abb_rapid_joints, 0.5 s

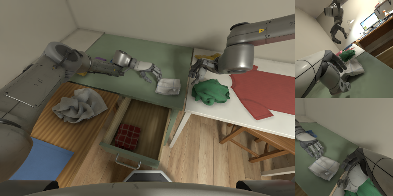R joints 106 73 -118 119 -126 37 -80, 572 -221 939, 2 26 -97, 100 -9 0, 34, tips 14 25 134, 25 76 135, 7 76 135, -11 76 132. L joints 79 25 -122 52 27 60 51, 675 -43 822, -10 -50 -86, 17 84 -51, 40, tips 14 -23 134, 25 -79 135, 7 -79 136, -11 -79 131. Torso joints 690. Base. Head 0 53. Camera 130 -1 1380, 59 0 -80, 0 -100 0
T_ROB_R: MoveAbsJ [105.9,73.3,-117.6,119.3,-126.3,36.8,-80.1], vmax, fine, tool0;
T_ROB_R: g_MoveTo 34.3;
T_ROB_R: Set_thumb [14.5,25.5,133.9];
T_ROB_R: Set_index [25.1,75.6,134.9];
T_ROB_R: Set_middle [7.0,76.3,135.0];
T_ROB_R: Set_ring [-11.3,76.4,131.5];
T_ROB_L: MoveAbsJ [78.7,25.1,-121.7,51.7,26.8,59.5,51.3], vmax, fine, tool0;
T_ROB_L: g_MoveTo 39.8;
T_ROB_L: Set_thumb [14.0,-22.7,133.9];
T_ROB_L: Set_index [24.9,-78.5,135.4];
T_ROB_L: Set_middle [6.7,-79.0,135.7];
T_ROB_L: Set_ring [-11.4,-78.9,131.1];
Set_torso [690.2];
Set_base [0.0,0.0,0.0];
Set_head [0.0,53.3];

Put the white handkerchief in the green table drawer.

T_ROB_R: Set_thumb [14.1,25.6,133.8];
T_ROB_R: Set_index [24.7,76.4,134.6];
T_ROB_R: Set_middle [7.0,76.7,135.7];
T_ROB_R: Set_ring [-11.3,75.7,131.7];
T_ROB_L: MoveAbsJ [77.4,21.6,-120.1,51.0,27.5,55.8,51.2], vmax, fine, tool0;
T_ROB_L: g_MoveTo 39.7;
T_ROB_L: Set_thumb [14.5,-23.1,133.9];
T_ROB_L: Set_index [24.9,-78.1,135.4];
T_ROB_L: Set_ring [-11.4,-78.5,131.1];
Set_base [-0.1,0.0,0.0];
Set_head [0.1,53.4];
